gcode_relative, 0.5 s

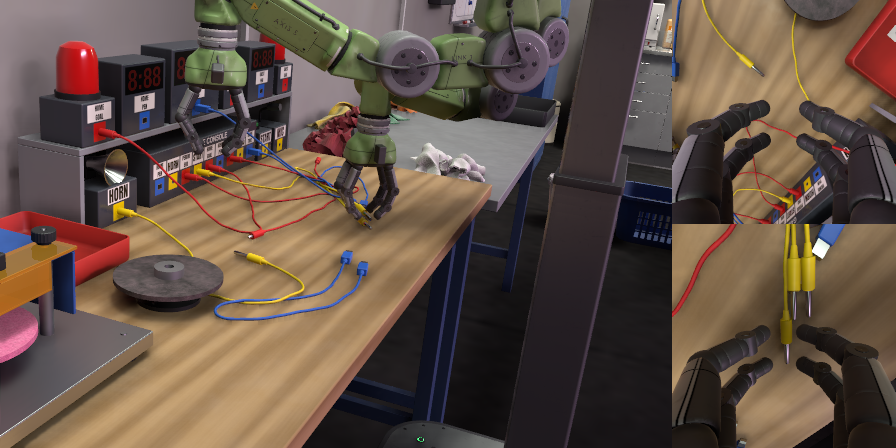R 266 124 34, 1 -2 -100, -75 -67 1, 24, tips 18 -20 147, 18 20 147, -18 20 147, -18 -20 147. L 438 400 180, 0 0 -100, 87 50 0, 27, tips 19 22 147, 18 -21 146, -18 -21 146, -18 21 146. Base. Camera -148 1423 461, 32 -89 -32, -93 -37 9

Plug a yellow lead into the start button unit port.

T1 G91 G1 X11.8 Y17.5 Z-16.4 A0.0 B0.0 C0.0 S23.6
T2 G91 G1 X0.1 Y-0.2 Z0.0 A0.0 B0.0 C0.0 S27.3
